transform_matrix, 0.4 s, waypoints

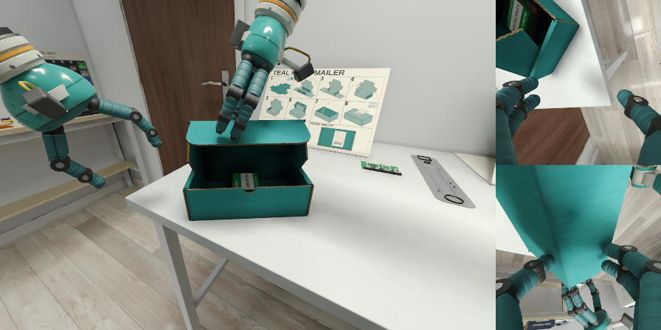R 498 8 178, -11 43 -90, -99 -1 12, 55, tips 0 -37 145, 12 35 146, -12 35 147. L 493 191 122, 29 -37 -88, -49 73 -47, 92, tips 0 55 146, 12 -54 147, -12 -54 147. Base. Head -3 27. Camera 200 -5 252, 89 -5 -45, -5 -100 0
right matrix: -0.043 -0.993 -0.110 0.498 -0.903 -0.008 0.430 0.008 -0.428 0.118 -0.896 0.178; gripper: 0.055; thumb: 0.000 -0.037 0.145; index: 0.012 0.035 0.146; middle: -0.012 0.035 0.147
left matrix: -0.821 -0.491 0.290 0.493 -0.570 0.733 -0.371 0.191 -0.031 -0.470 -0.882 0.122; gripper: 0.092; thumb: 0.000 0.055 0.146; index: 0.012 -0.054 0.147; middle: -0.012 -0.054 0.147
base: 0.000 0.000 0.000
head: -0.052 0.471

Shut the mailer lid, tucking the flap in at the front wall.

right matrix: -0.043 -0.993 -0.110 0.498 -0.903 -0.008 0.430 0.008 -0.428 0.117 -0.896 0.178; gripper: 0.053; thumb: 0.000 -0.035 0.145; index: 0.012 0.034 0.146; middle: -0.012 0.036 0.147
left matrix: -0.668 -0.738 0.094 0.509 -0.617 0.479 -0.624 0.176 0.416 -0.475 -0.775 0.119; middle: -0.012 -0.053 0.147
